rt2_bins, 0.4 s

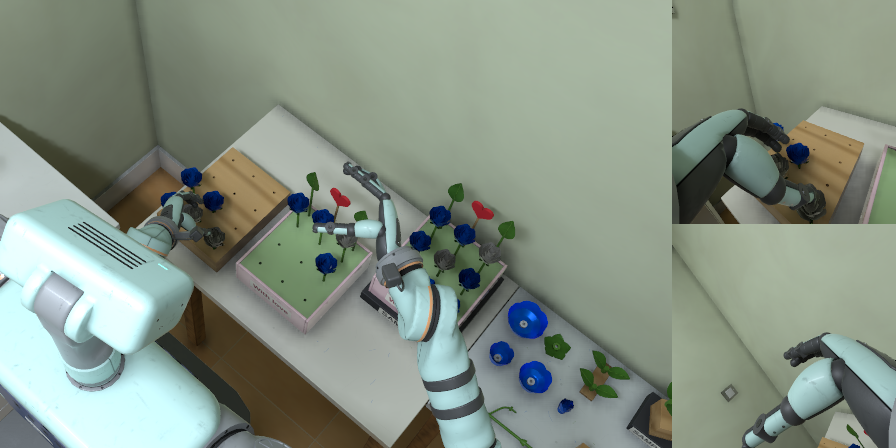R 371 -67 591, -24 96 -10, 96 26 12, 81, tips 13 -10 103, 18 89 104, 3 90 105. L 384 222 167, 58 -30 -76, -50 -86 -4, 54, tips 12 -6 105, 18 -73 106, 3 -72 105. Base. Camera -125 -348 1537, 43 23 -87, 63 -77 10

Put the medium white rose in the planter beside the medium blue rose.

0 128 129 128 128 128 128 0 128 128 128 128 128 128 128 128 128 117 170 121 130 130 128 84 128 128 128 128 128 128 128 128 128 128 128 128
